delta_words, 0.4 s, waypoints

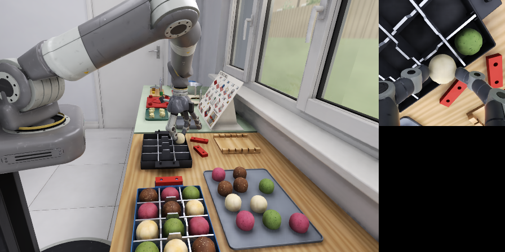R -23 387 879, 2 100 3, 56 -4 82, 37, tips 0 -31 176, 30 111 168, 0 30 178, -30 110 168. Base. Camera 462, 2 37 93, 100 -5 0

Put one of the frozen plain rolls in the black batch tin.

R down 18 near 1 ccw 1 close 15t500504499i500500500m500493498r500500500 B500500500
